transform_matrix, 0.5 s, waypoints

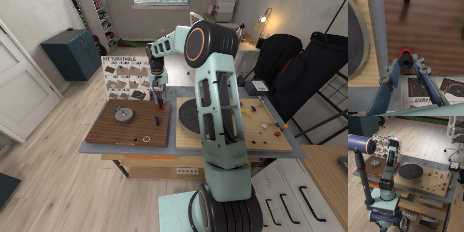R 606 125 123, 0 0 -100, -9 100 0, 31. Base. Camera -2 124 640, 66 -9 -74, -14 -99 0
matrix: -0.996 -0.085 0.001 0.606 -0.085 0.996 0.000 0.125 -0.001 -0.001 -1.000 0.123; gripper: 0.031
base: 0.000 0.000 0.000

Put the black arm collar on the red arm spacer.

matrix: -0.996 -0.085 0.000 0.605 -0.085 0.996 -0.001 0.125 0.000 -0.001 -1.000 0.111; gripper: 0.021
